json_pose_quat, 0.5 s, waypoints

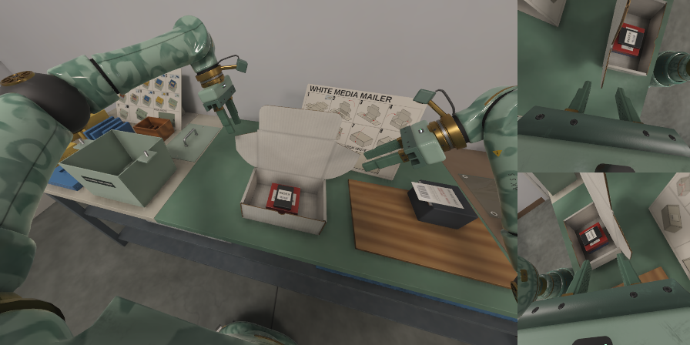R 527 -167 1083, 10 68 -73, 96 -25 -10, 47. L 579 209 1098, 0 -34 -94, -100 -1 1, 45. Base. Head 14 46. Camera 147 20 1368, 68 17 -72, 25 -97 0
{"right": {"position": [0.527, -0.167, 1.083], "rotation": [0.260, -0.748, -0.553, -0.259], "gripper": 0.047}, "left": {"position": [0.579, 0.209, 1.098], "rotation": [0.126, 0.699, -0.694, 0.122], "gripper": 0.045}, "base": [0.000, 0.000, 0.000], "head": [0.251, 0.798]}

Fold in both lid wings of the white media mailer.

{"right": {"position": [0.576, -0.196, 1.079], "rotation": [0.296, -0.641, -0.640, -0.303], "gripper": 0.044}, "left": {"position": [0.578, 0.209, 1.097], "rotation": [0.127, 0.701, -0.692, 0.120]}, "base": [0.000, 0.000, -0.001], "head": [0.249, 0.799]}
